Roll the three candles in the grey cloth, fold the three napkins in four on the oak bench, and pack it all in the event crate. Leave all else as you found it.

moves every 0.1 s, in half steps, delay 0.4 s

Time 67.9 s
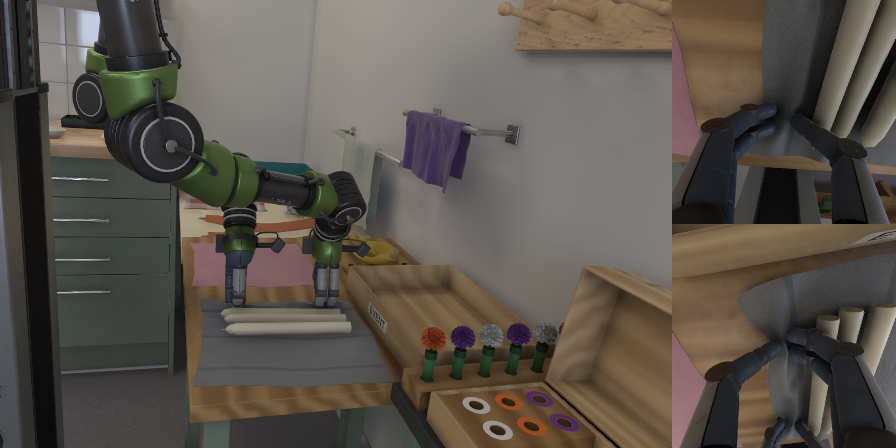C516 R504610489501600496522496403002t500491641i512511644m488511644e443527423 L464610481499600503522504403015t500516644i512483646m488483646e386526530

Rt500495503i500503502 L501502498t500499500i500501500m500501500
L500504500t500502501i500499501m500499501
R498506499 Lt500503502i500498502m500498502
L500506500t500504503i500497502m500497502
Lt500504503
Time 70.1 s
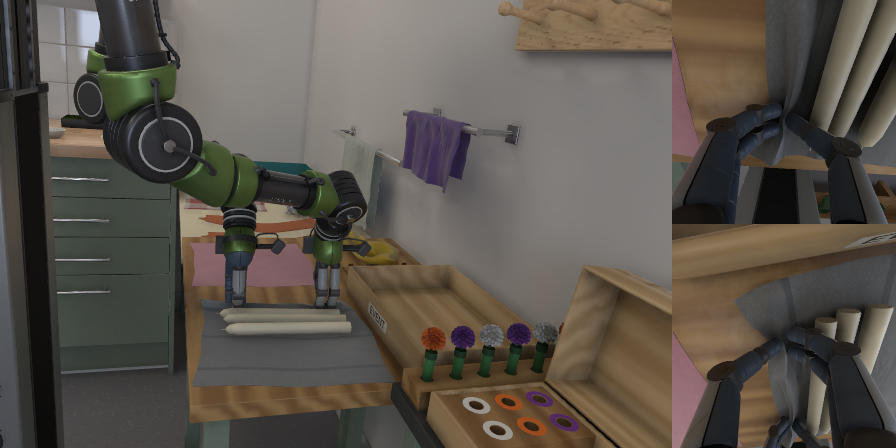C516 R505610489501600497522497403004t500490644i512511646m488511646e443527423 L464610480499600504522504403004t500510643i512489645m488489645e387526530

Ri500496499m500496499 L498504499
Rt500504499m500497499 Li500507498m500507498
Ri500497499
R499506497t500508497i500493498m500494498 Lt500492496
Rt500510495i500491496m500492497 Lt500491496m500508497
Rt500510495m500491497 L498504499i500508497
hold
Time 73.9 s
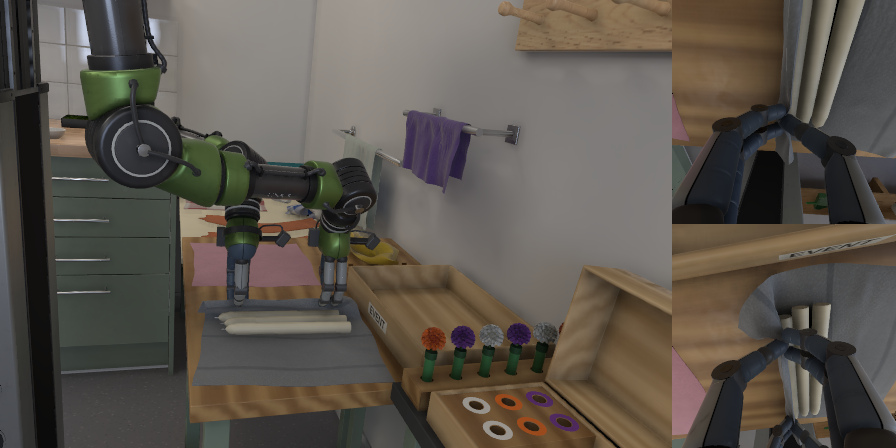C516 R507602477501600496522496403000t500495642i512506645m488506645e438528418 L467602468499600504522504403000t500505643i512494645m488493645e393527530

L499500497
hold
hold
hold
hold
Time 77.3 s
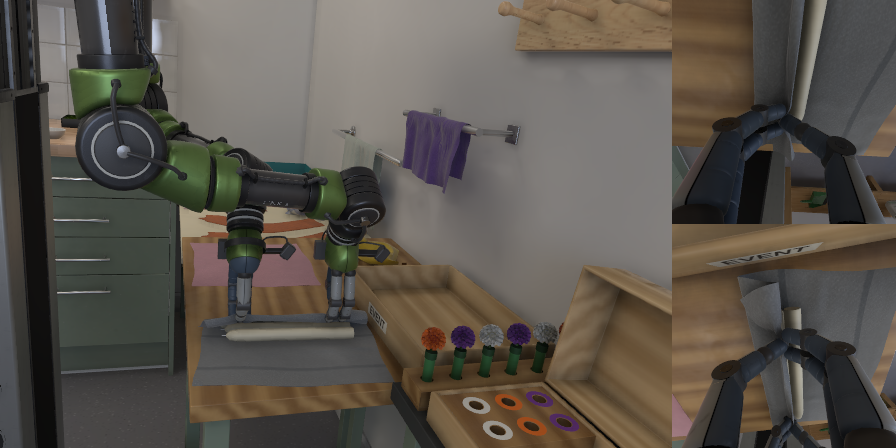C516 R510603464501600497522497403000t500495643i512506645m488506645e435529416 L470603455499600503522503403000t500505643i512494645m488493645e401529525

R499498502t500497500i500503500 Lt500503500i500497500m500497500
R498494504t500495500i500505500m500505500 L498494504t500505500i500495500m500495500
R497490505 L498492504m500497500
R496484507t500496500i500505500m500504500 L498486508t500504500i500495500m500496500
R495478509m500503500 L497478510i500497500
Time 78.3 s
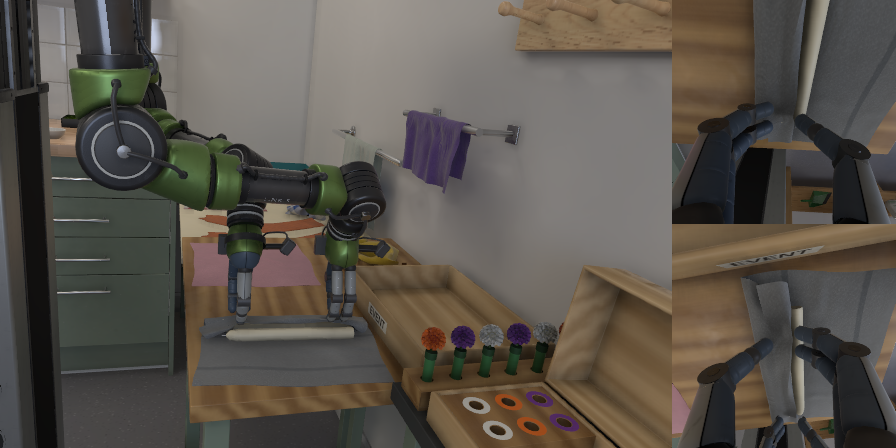C516 R510601465501600497522497403024t500479646i512520647m488520647e435529416 L470601456499600502522503403024t500521646i512480647m488480647e400529526

R498488508 L496488507
hold
hold
R498498499
hold
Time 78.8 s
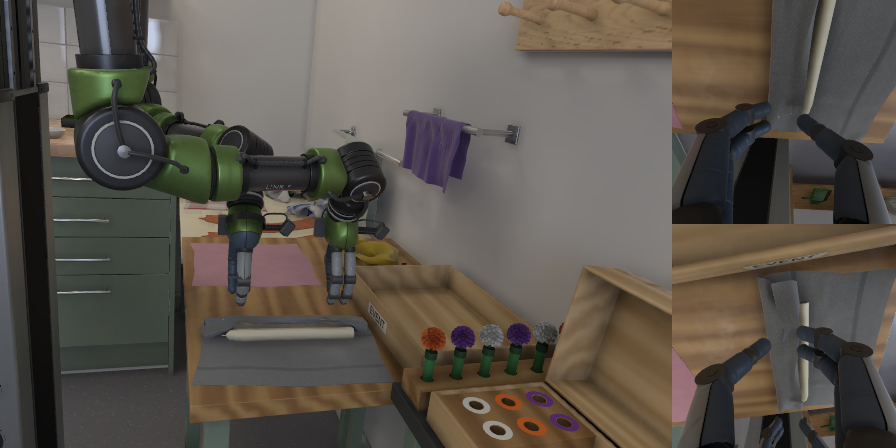C516 R509594468501600497522497403028t500477646i512522647m488522647e435529416 L469594460499600502522503403028t500523645i512478647m488478647e397528528

R497500501i500501500m500501500 L499500502i500499500m500499500
R496502507 L501502507
R495506513t500499500i500502500m500502500 L501506514503500499500t500501500i500498500m500498500
R494508520i500501500 L500508521i500499500
R492512523t500498500i500502500m500502500 L501512523t500502500i500498500m500498500
R491516525i500501500 L502518526i500499500
R490520522 L501522523
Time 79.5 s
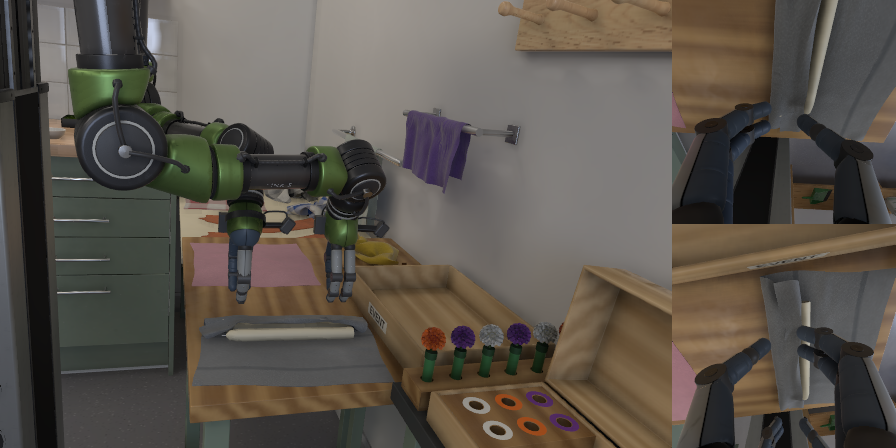C516 R509593469501600497522497403028t500477646i512522647m488522647e435529416 L469593461499600503522503402028t500523645i512478647m488478647e397528528

R491524520501500503500 L500524521
R494526515 L500526516
R496526512 L499526511
R496522507 L499524506
R498518504 L498518504
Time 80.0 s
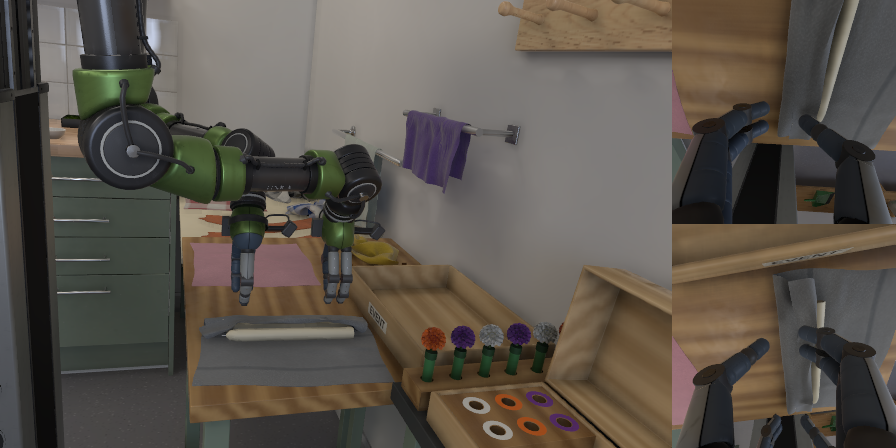C516 R508597474501600497522496403032t500475646i512524647m488524647e436529417 L469597466499600504522504403032t500525646i512476647m488476647e395528528

R497512501 L499512502
hold
hold
hold
hold
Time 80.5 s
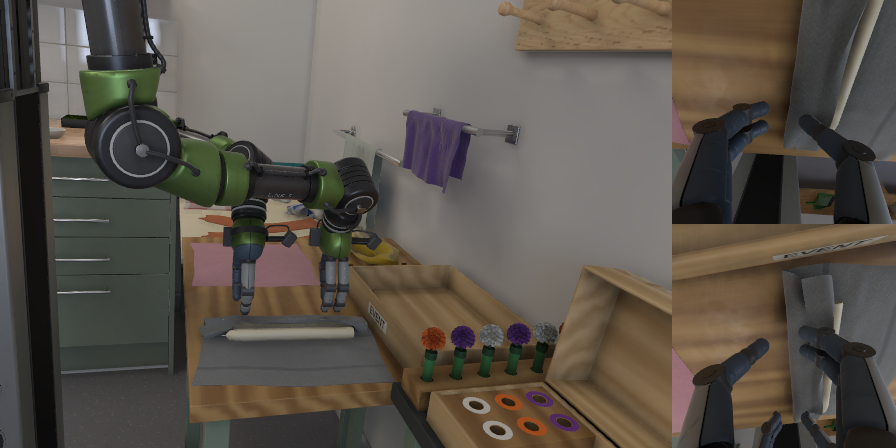C516 R507602476500600497522497403032t500475646i512524647m488524647e438528418 L470602468499600504522504403032t500525646i512476647m488475647e395528528

R498500499 L498500499
R498502499 L498502499
hold
L497502501
R499502502 L497502501
L497504501
L498504499
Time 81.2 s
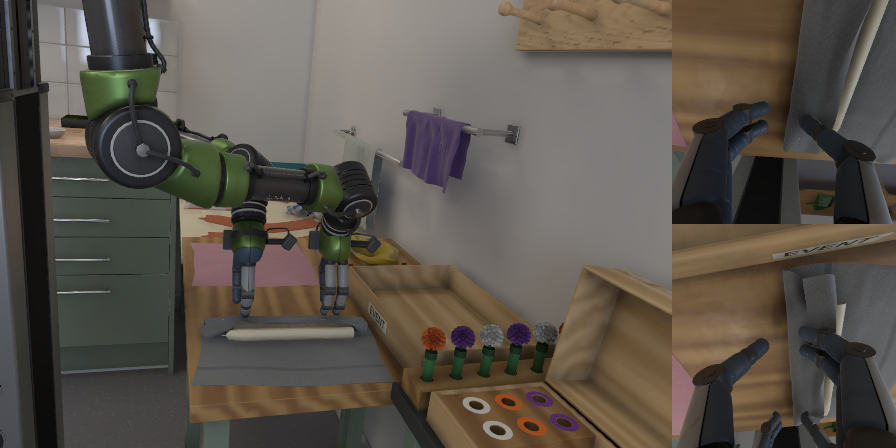C516 R507603476500600497522497403032t500475646i512524647m488524647e438528418 L470603468499600504522504403032t500525646i512476647m488475647e395528528

R498500499
R498502495 L499502497
R500504491 L501502494
R501506489 L501504489
R502504488 L501502489
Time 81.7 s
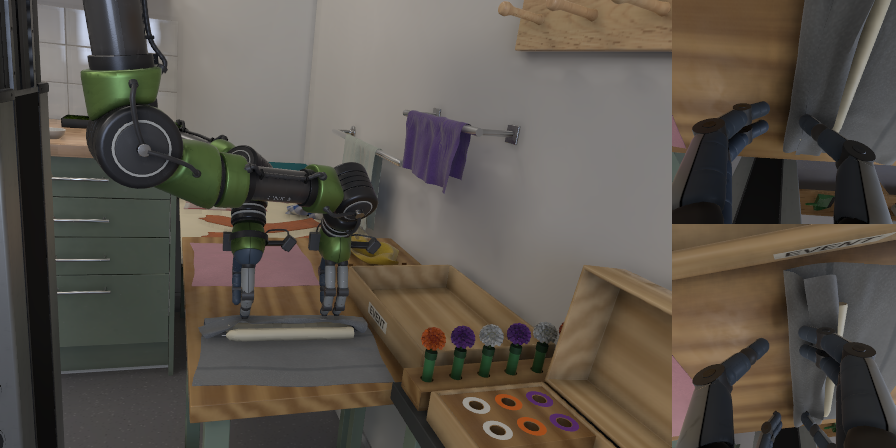C516 R507604476500600497522497403032t500475646i512524647m488524647e438528418 L470604468499600504522504403032t500525645i512476647m488475647e395528528

R502504488 L501502489
R500504487 L501500489
R499506488 L500502487
R499506488 L500502487
R501504489 L501502489
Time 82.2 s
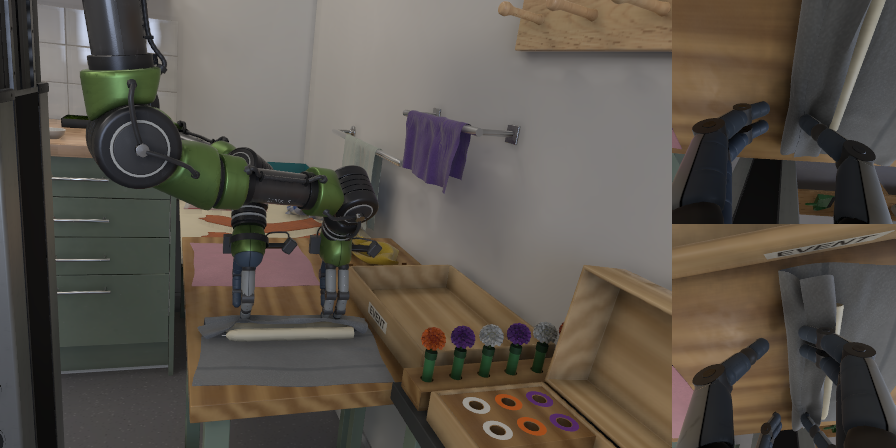C516 R508605474500600497522497403032t500475646i512524647m488524647e438528418 L470604467499600504522504403032t500525645i512476647m488475647e396528527

R502504488 L501504489
R502502488i500501500 L501504489
R502500488 L501504489
R499500488 L501502489
R499500488 L501502489
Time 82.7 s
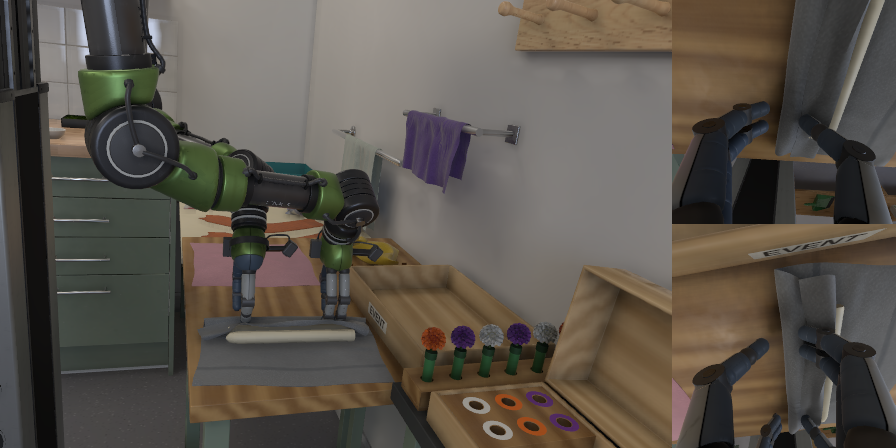C516 R508606472500600497522497403032t500475646i512524646m488524646e438528417 L471605464499600504522504403032t500525645i512476647m488475647e398528527

R501502489m500501500 L499502488
R501504489 L499502488t500501500
R501504489 L500502487
R502504488 L502502488
R502504488 L502502488
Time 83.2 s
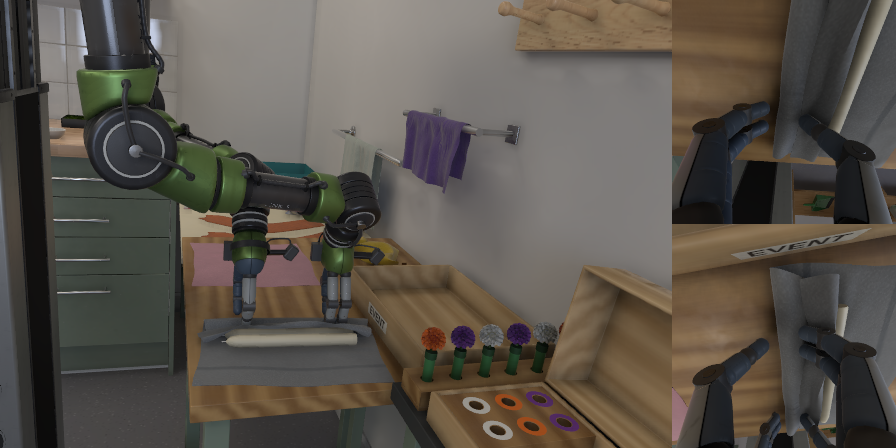C516 R508606469500600497522497403032t500475646i512524646m488524646e437528417 L471606462499600504522504403032t500525645i512476647m488475647e399528526

R501504489 L501502489
R501504489 L501502489
R501506489m500501501 L501502489
R499506488 L501502489
R499504488 L501502489
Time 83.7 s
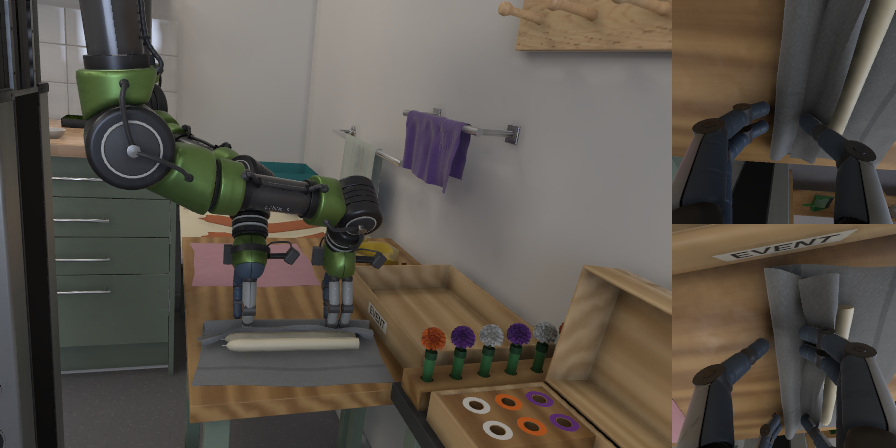C516 R509607467500600497522497403032t500475646i512524646m488524646e437528417 L472606459499600504522504403033t500526645i512476647m488475647e401529525

R499502488m500501500 L501504489
R502502488 L501504489
R502502488 L501506489
R501504489 L501504489
R501502489 L499502488t500499500
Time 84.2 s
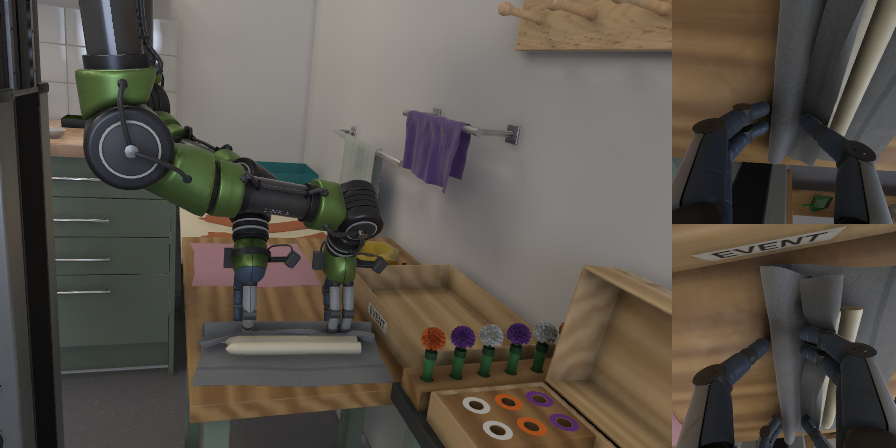C516 R510608465500600497522497403033t500475646i512524646m488525647e437529416 L472607457499600504522504403033t500526645i512476647m488475647e403529523

R501502489 L499502488
R501500489m500500499 L499502488
R501500489 L501502489
R499500493i500500501 Lt500501500
hold
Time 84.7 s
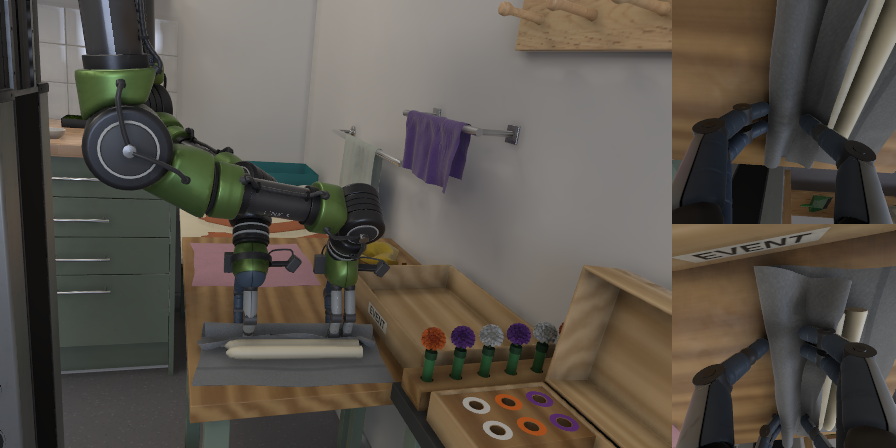C516 R510609462500600497522497403033t500475646i512524646m488525647e437529416 L473608454499600504522504403032t500525645i512476647m488475647e405529522

Rm500500501
R498500499
hold
hold
R498492499i500501500 L498492499
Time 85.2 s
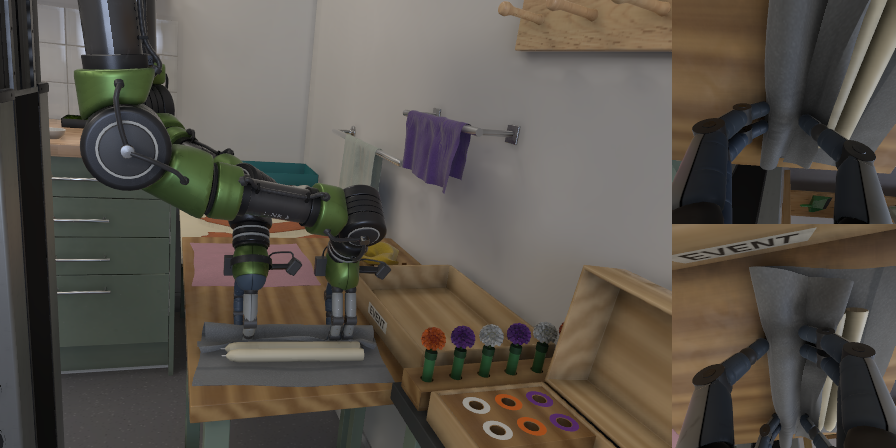C516 R511609461500600497522497403033t500475646i512524647m488525646e437529416 L473609453499600504522504403032t500525645i512476647m488475647e406529521

R498482499499500497500 L498482499t500499500m500501500
R500468500i500501499 L498468499
R498460499t500499500 L497460501t500500501i500501500
R499456497 L497458501496500498500t500495499i500505499m500505499
R501458489t500498500i500502500m500502500 L497460501490500497500t500497500i500504500m500504500
R503462472504500500500 L500466500478500495500t500496499i500503499m500503499
R504468454t500498500i500502500m500502500 L501470498467500494500t500492497i500506498m500506498
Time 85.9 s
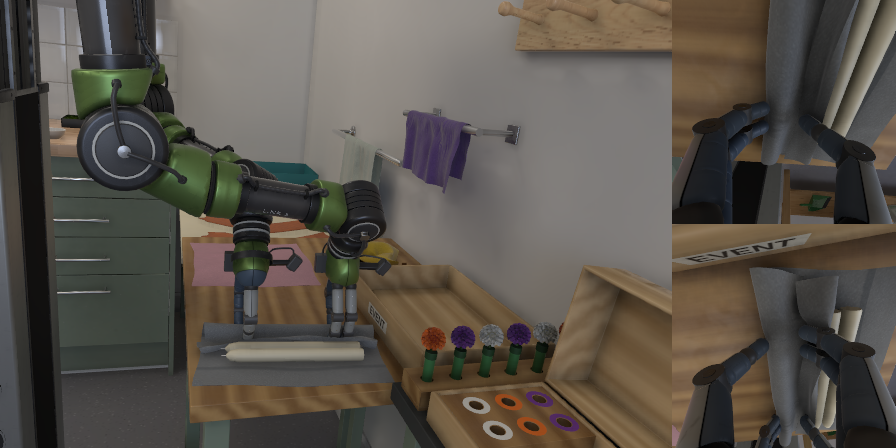C516 R511607460501600497522497403033t500475646i512525647m488525647e436529415 L473606453499600504522504403032t500525645i512476647m488476647e405529521

R503476443506500501500 L505478496462500491500t500499500i500501500m500501500
R504484438t500498500i500502500m500502500 L505484496460500490500t500496499i500504499m500504499
R505492437 L507492495462500491500t500501502i500500501m500501501
R503496436t500498500i500502500m500502500 L509494491462500491500t500500501m500501500
R499500434i500502500 L513498489464500492500t500495498i500504499m500504499
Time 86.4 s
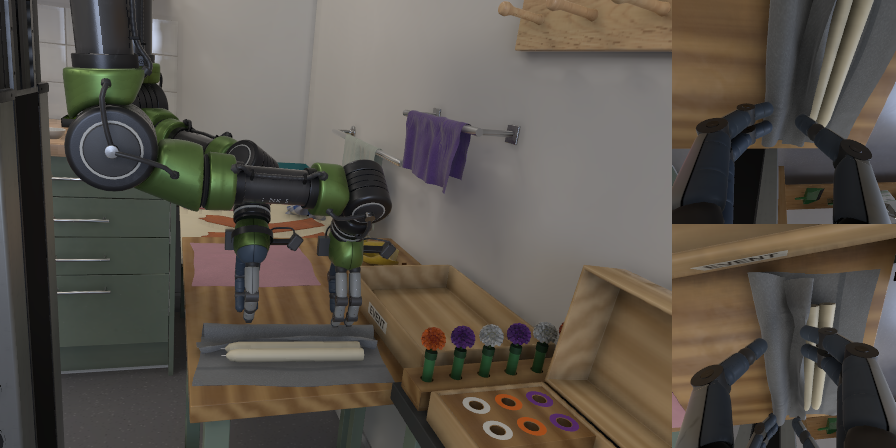C516 R512598456501600498522498402037t500473646i512526646m488526647e433529414 L473598452502600493522492403022t500520644i512481646m488481646e401529525

R495500434t500498500i500502500m500502500 L516498488465500493500t500496501i500504501m500504501
R491500436 L520500488466500491500t500497501m500503501
R487498439i500501500 L523500487464500490500t500501501i500500501m500499501
R485498444i500501500 L525500488464500492500t500493497i500506498m500505498
R481500451 L526502489462500491500t500498499i500502499m500502499
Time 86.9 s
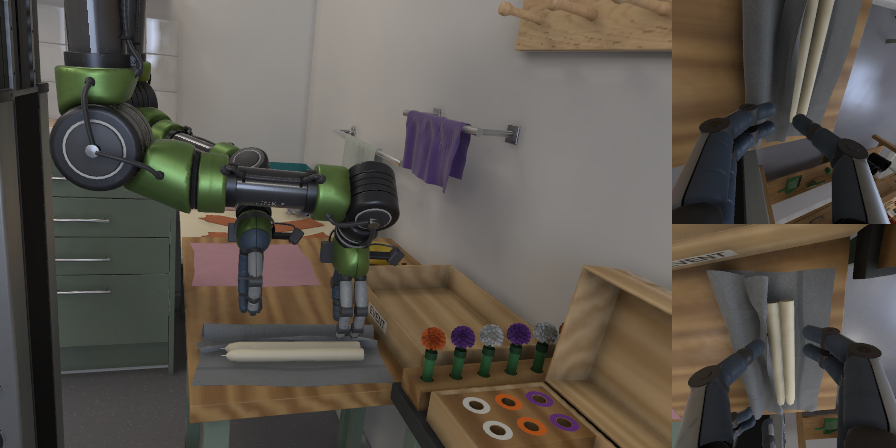C516 R512596442501600500522500402041t500470646i512529646m488528647e431529413 L476596450508593464520463409017t500517645i512483646m488484646e395528527

R472502460 L530504491459498492500t500494498i500505498m500505498
R461508468 L534506491457498491500t500503502i500499501m500498501
R450514471 L539506491458498489500t500498500i500502500m500502500
R448522474 L540508492464500490500t500501501i500500501m500500501
R456526481 L538510493474500493500t500497499i500502499m500502499
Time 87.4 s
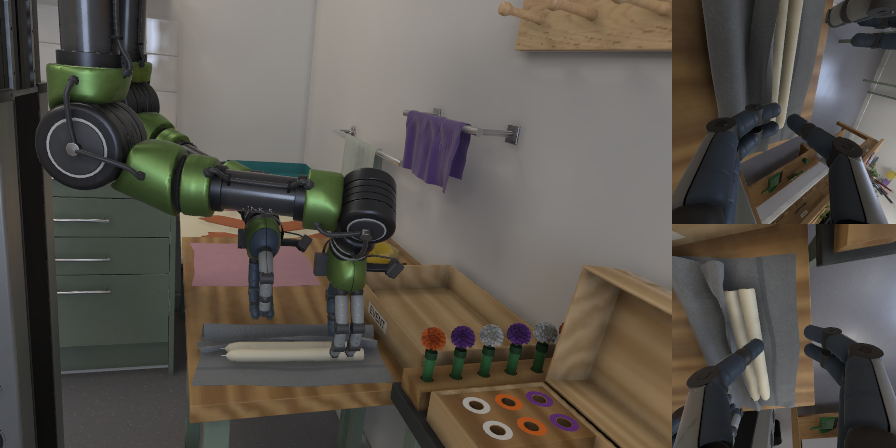C516 R510596429501600500522500402044t500469646i512530646m488530647e428529413 L481596447513580441517439422005t500511644i512489646m488488645e397528525

R467530489 L533510493484500496500t500491497i500507498m500506498
R482528495 L524512493t500500501i500501500m500500501
R489524499 L517514493t500496498i500504499m500504499
R494514499 Lt500503501i500498501m500498501
Lt500504502i500497502m500499501
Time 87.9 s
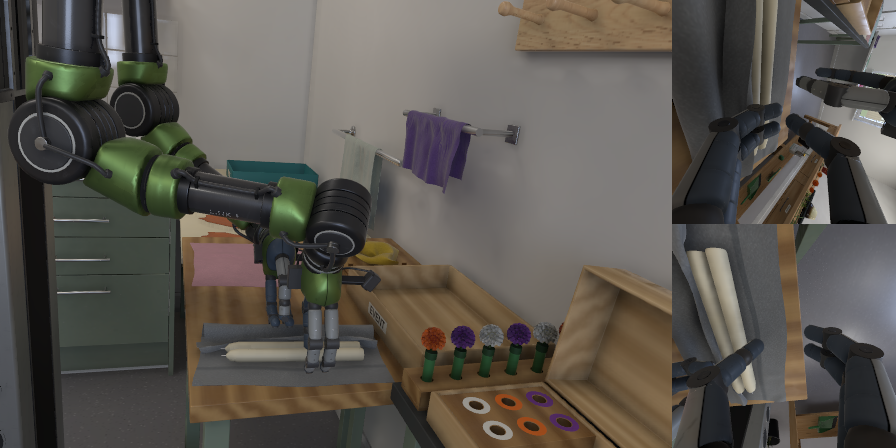C516 R501600423501600500522500402044t500469646i512530646m488530647e420528414 L489597444518559421513419443004t500510644i512490646m488489646e410529520

hold
L497500501i500498501
hold
hold
hold
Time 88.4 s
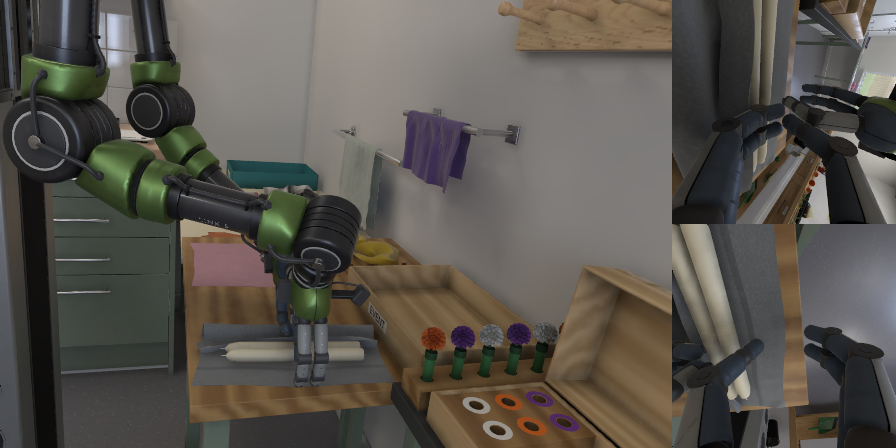C516 R498605422501600500522500402044t500469646i512530646m488530647e419528415 L493599443518556419512417446000t500508644i512492646m488491646e417528518

L497500501
L496502503498500499500
L497504505496500498500
L497506505
L499506506494500499500
L497508505494500499500
L497506505
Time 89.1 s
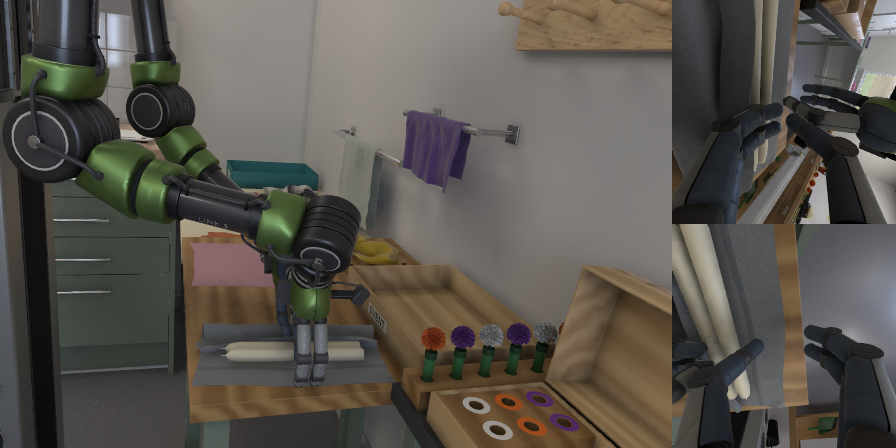C516 R498605422501600500522500402044t500469646i512530646m488530647e419528415 L493600443518556419512417446003t500511646i512490647m488490646e417528518

L498504504496500498500
hold
hold
L497500501
hold
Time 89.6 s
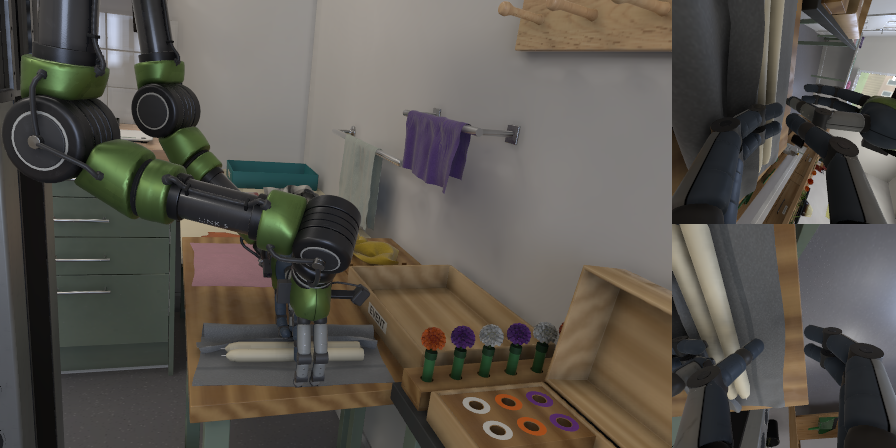C516 R498605422501600500522500402044t500469646i512530646m488530647e419528415 L493601444519552417511415449003t500511646i512490647m488490646e420528517

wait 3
L497500501
L497502501
L497504501
hold
L500502500
L500504500
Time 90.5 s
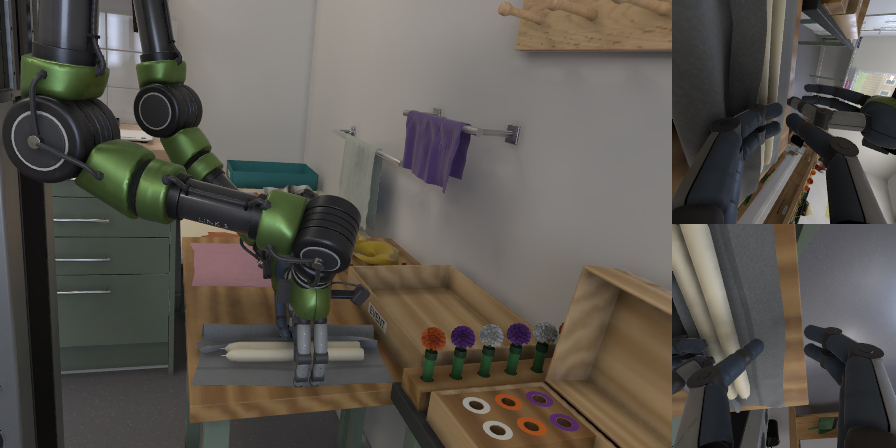C516 R498604422501600500522500402044t500469646i512530646m488530647e419528415 L493602445519552416511414450003t500511646i512490647m488490646e421528517

hold
L497502501
L497500505m500498501
L494500511
L495500513
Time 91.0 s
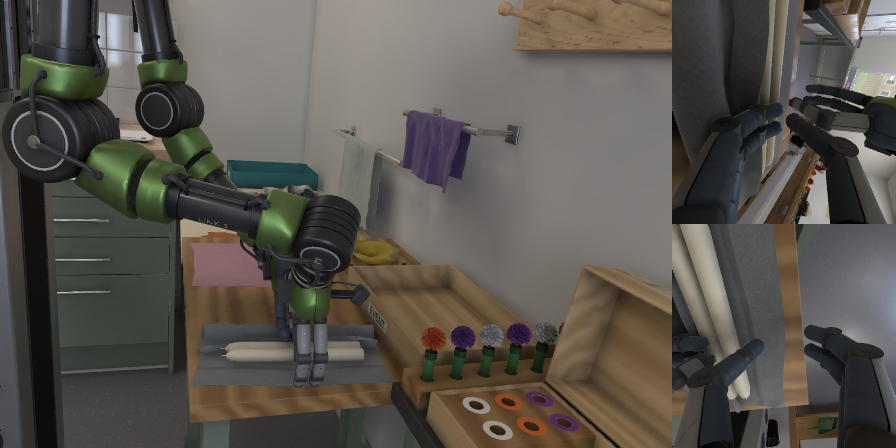C516 R498604422501600500522500402044t500469646i512530646m488530647e419528415 L493602445519552417511414450002t500511646i512491647m488491646e422527517

L494502515m500498500
L494502515
L492502514i500498500
L492502514
L492500514m500497501
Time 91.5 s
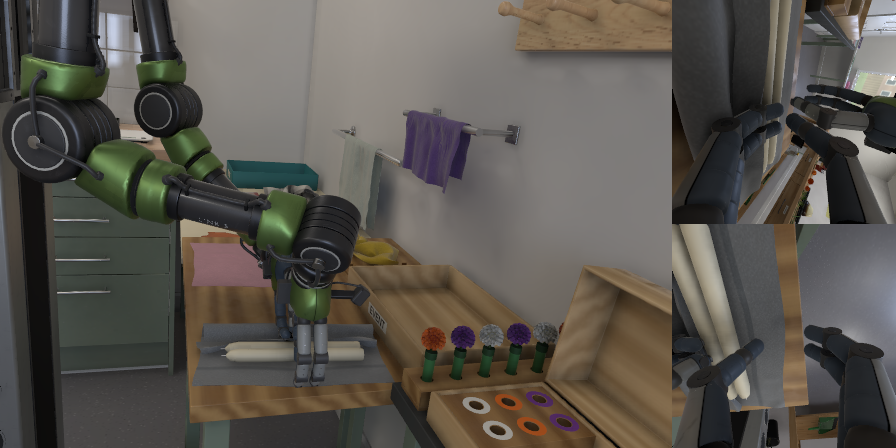C516 R498605422501600500522500402044t500469646i512530646m488530647e419528415 L493602446519552417511415449002t500511646i512491647m488491647e421527517

L494502515m500496501
L494502515i500497501
L494502515
L492502514
L492502514i500497501m500495501
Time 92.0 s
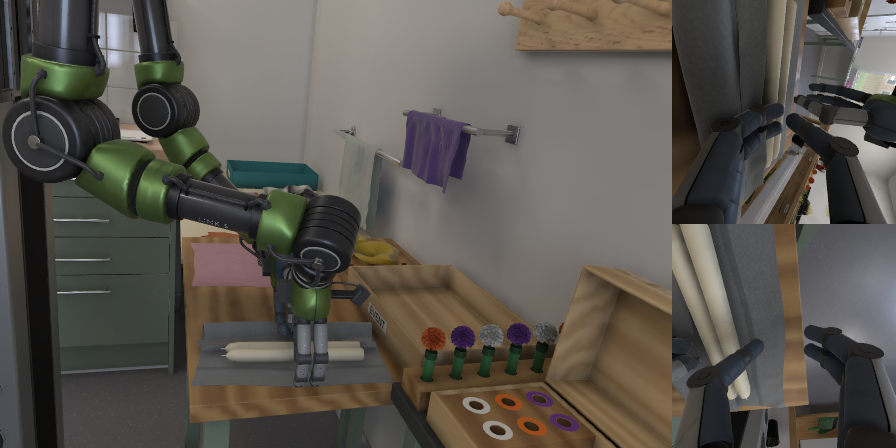C516 R498605422501600500522500402044t500469646i512530646m488530647e419528415 L492602449519552417511415449002t500511646i512492646m488492646e420528518

L494502515i500497501
L494502515
L491502516i500496501m500495502
L491502516
L491502516
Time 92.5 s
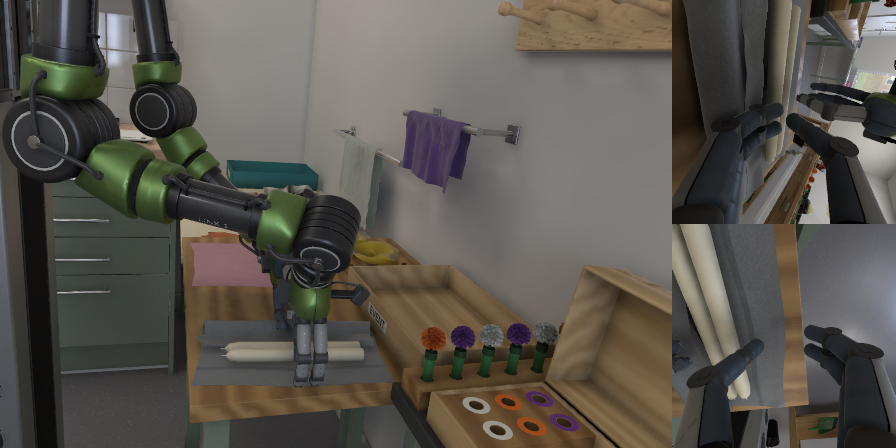C516 R498604422501600500522500402044t500469646i512530646m488530647e419528415 L491602452519552417511415449002t500511646i512491646m488491646e418528519

L494502515m500495501
L492502514
L492502514
L492502514
L492502514
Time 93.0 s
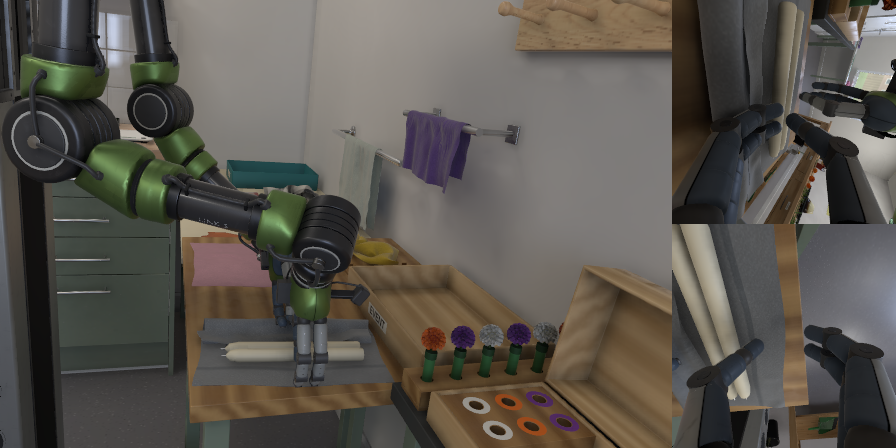C516 R498604422501600500522500402044t500469646i512530646m488530647e419528415 L491602455519552417511414449003t500511646i512491646m488491647e417528519

L492502514
L492502514
L494502515i500496502
L494502515
L494502515m500495502
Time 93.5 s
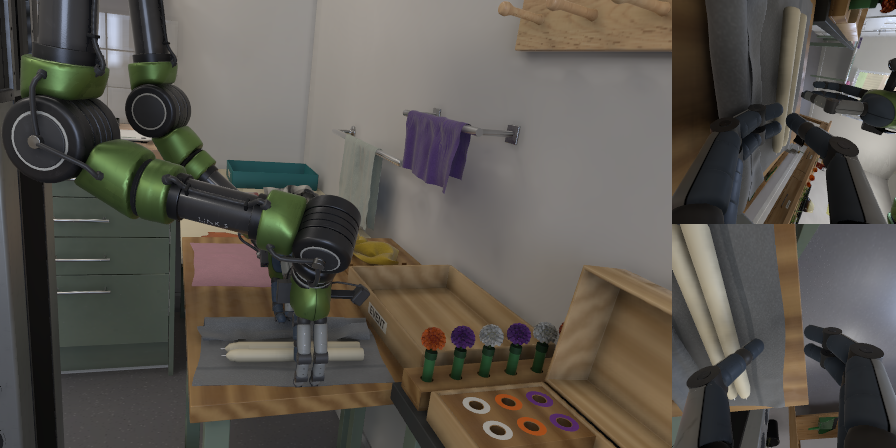C516 R498604422501600500522500402044t500469646i512530646m488530647e419528415 L490602458519552417511414449003t500511646i512490646m488490646e415528520

L492502514i500497501
L492502514
L492502514
L494502515
L494502515i500498500
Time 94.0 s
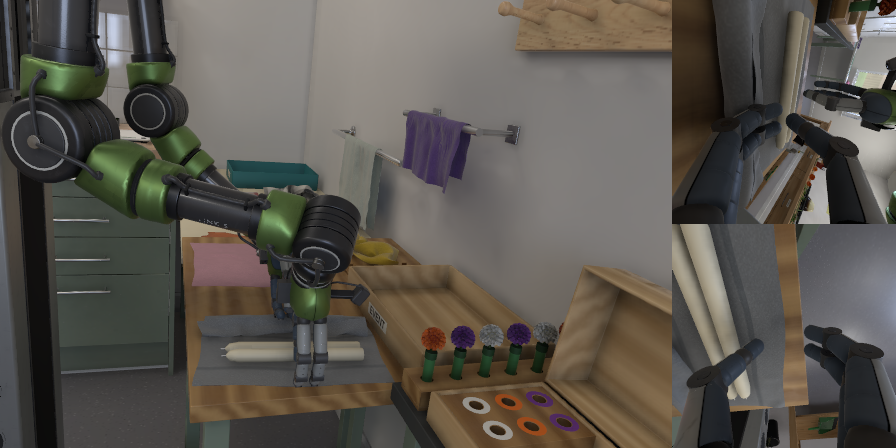C516 R498604422501600500522500402044t500469646i512530646m488530647e419528415 L489601461519552417511414450004t500511646i512490647m488490647e414528521

L494502515
L493502512
L493502512
L495502513m500496501
L495500513
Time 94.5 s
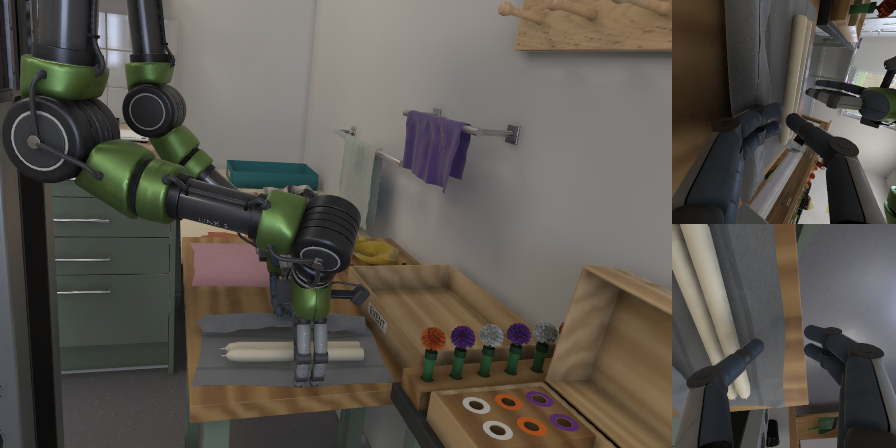C516 R498604422501600500522500402044t500469646i512530646m488530647e419528415 L489601465519552417511414450004t500511646i512490647m488490647e413529521

L495500513i500499500m500497500
L494500515i500501500m500498500
L494502515m500499500
L492502514m500502500
L495502513m500503500
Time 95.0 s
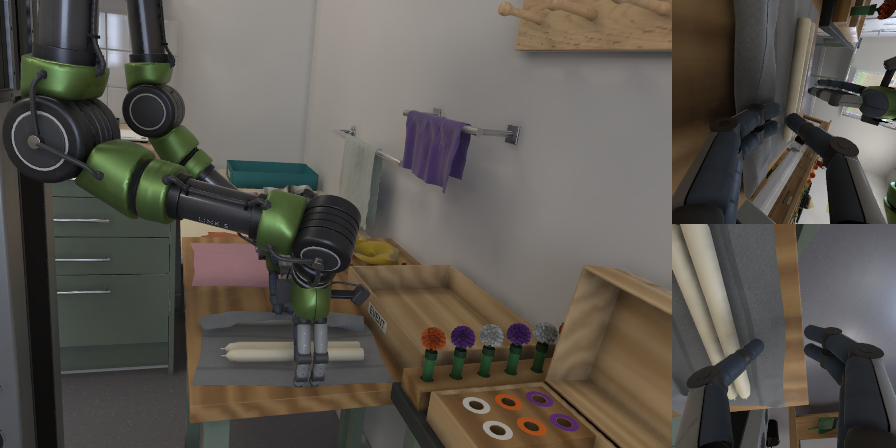C516 R498604422501600500522500402044t500469646i512530646m488530647e419528415 L488602468519552416511414450005t500511646i512489647m488488648e413529521

L495502513i500501500m500503499
hold
hold
hold
hold
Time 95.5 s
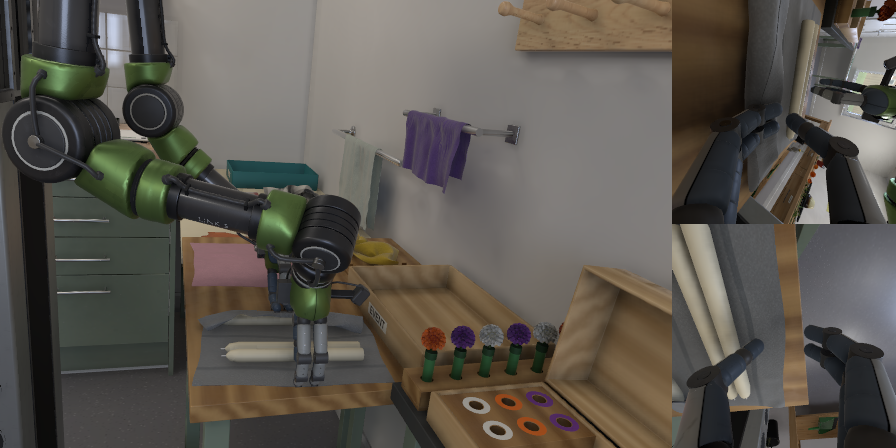C516 R498604422501600500522500402044t500469646i512530646m488530647e419528415 L487602471519551416511414450004t500511646i512490647m488489647e412529522

R500502500
R499504502
R499508502
R496510503
R498512504499500502500
R497512505
R497510505
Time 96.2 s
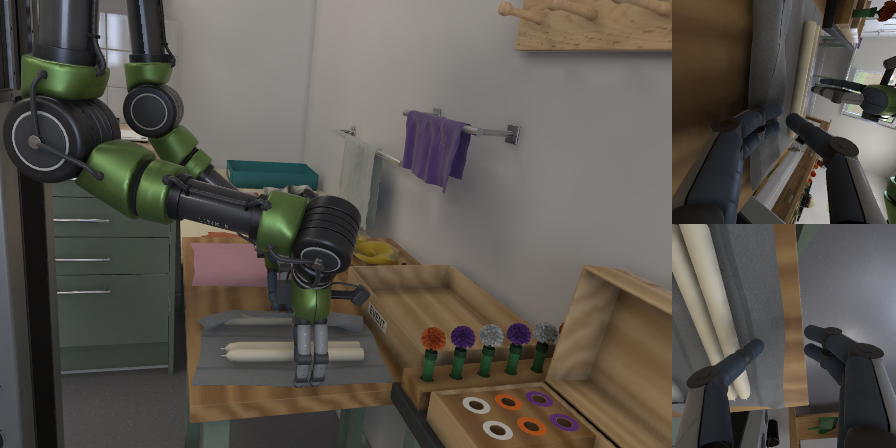C516 R499605422501600500522500402044t500469646i512530646m488530647e419528415 L487602471519552416511414450003t500511646i512490647m488490646e412529522

R496508507
R496506512
R497504514
R497502514
R495502513
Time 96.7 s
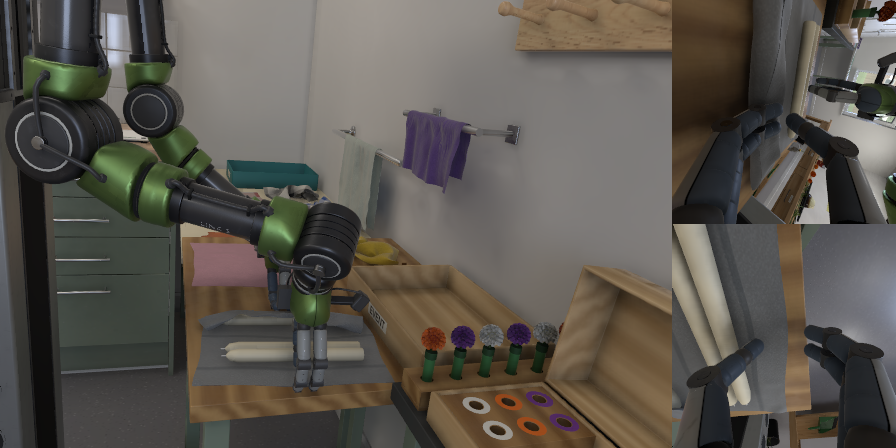C516 R498607423500600500522500402044t500469646i512530646m488530647e420528414 L487602471519552416511414450003t500511646i512490647m488490646e412529522

R495502513
R495500513
R497500514
R497498514
R497498514
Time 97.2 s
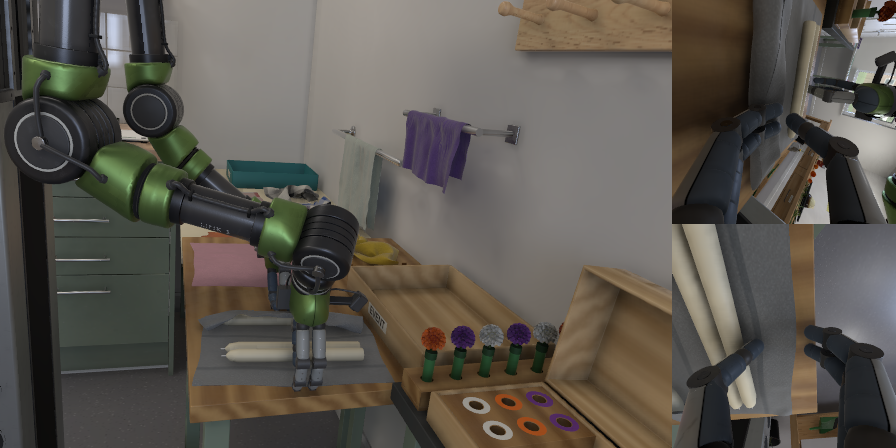C516 R498608426500600499522499402044t500469646i512530646m488530647e419528414 L487602471519552416511414450003t500511646i512490647m488490646e412529522

R494498515t500499500
R495500513
R495500513
R497500514
R496500516
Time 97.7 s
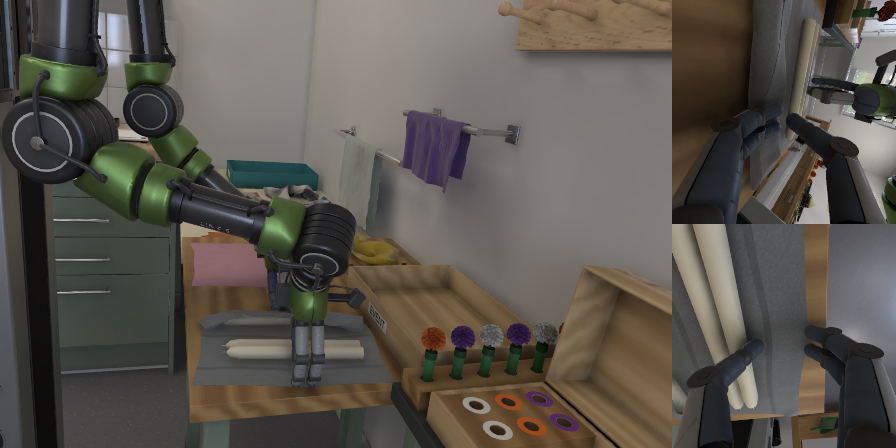C516 R497609429500600499522500402044t500469646i512530646m488530647e419528414 L487602471519552416511414450003t500511646i512490647m488490646e412529522

R497498514
R495498513
R495498513
R495500513
R497500514
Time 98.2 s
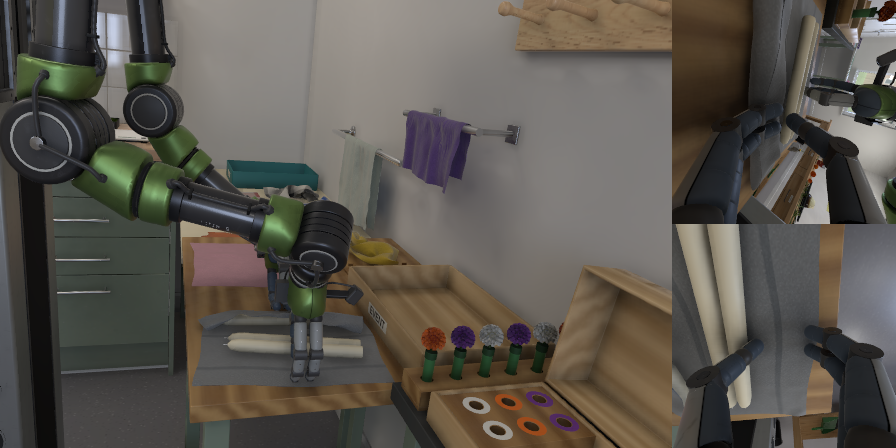C516 R497609432500600499522500402044t500469646i512530646m488530647e418528413 L487602471519552416511414450003t500511646i512490647m488490646e413529522

R497500514
R496498516
R495498513
R495498513
R496500512
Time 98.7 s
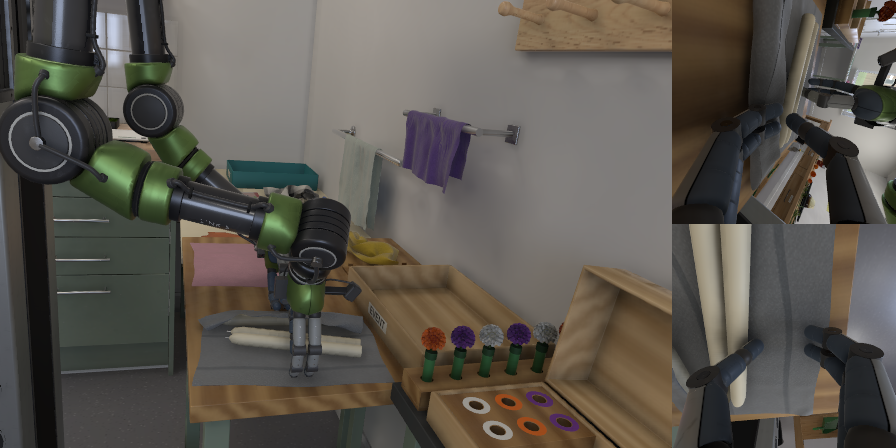C516 R496609435500600499522499402045t500469646i512530646m488530647e418528413 L487602471519552416511414450003t500511646i512490647m488490646e412529522

R497500510
hold
hold
hold
hold
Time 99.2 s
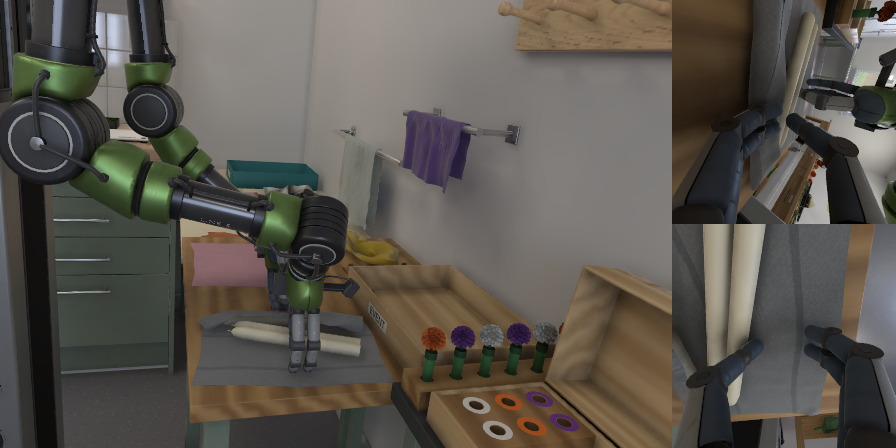C516 R496609438500600499522499403045t500469646i512530646m488530647e418528412 L487602471519551416511414450003t500511646i512490647m488490646e412529522

R499498497
R502498496t500499499
R504498493
R506498492502502501500t500500499
R507498490t500500501
R509496491
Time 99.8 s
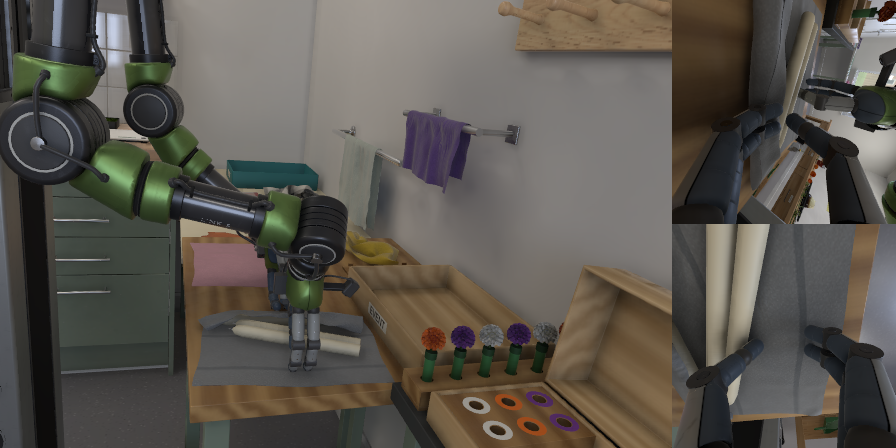C516 R496609438500600500522500402045t500468646i512530646m488530647e418528412 L487602471519552416511414450003t500511646i512490647m488490646e413529522

R509498491
R511498492t500501500
R511498492
R513498493
R512498495
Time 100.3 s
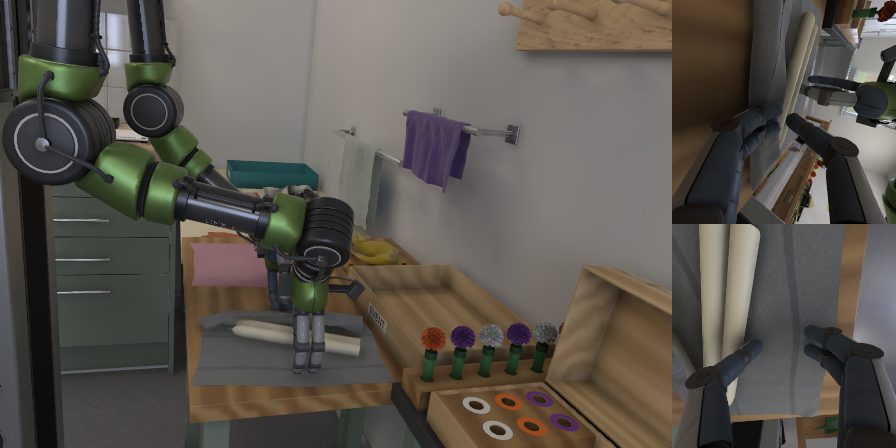C516 R498608437499600501521501402045t500468646i512530646m488530647e419528412 L487602471519552416511414450003t500511646i512490647m488490646e413529522

R512500495
R511500497
R512500495
R512498495
R514498496
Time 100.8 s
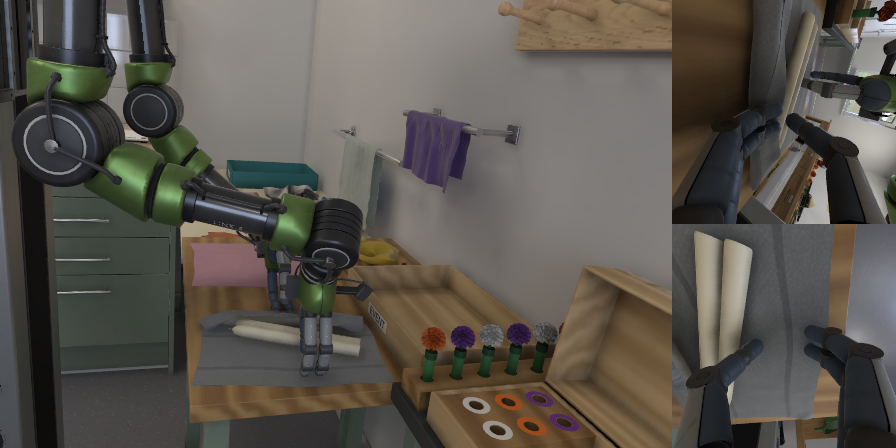C516 R501608435499600500521501402045t500468646i512530646m488530647e422528413 L487602471519552416511414450003t500511646i512490647m488490646e412529522

R513498498
R512498499
R512500499
R512500499
R513498500
